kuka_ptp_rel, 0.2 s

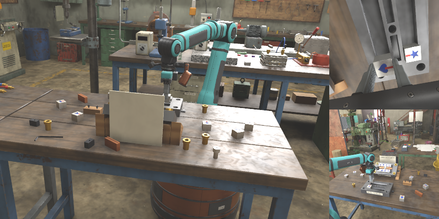R joints 16 -22 120 0 82 -118, 416 -102 89, 0 0 -100, -98 -20 0, 35. Base. Camera 1651 324 524, -88 -31 -36, -35 94 5

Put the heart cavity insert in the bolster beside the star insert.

PTP_REL {A1 0.11, A2 0.10, A3 0.54, A4 0.00, A5 -0.64, A6 -0.11}
GRIP(0.4)
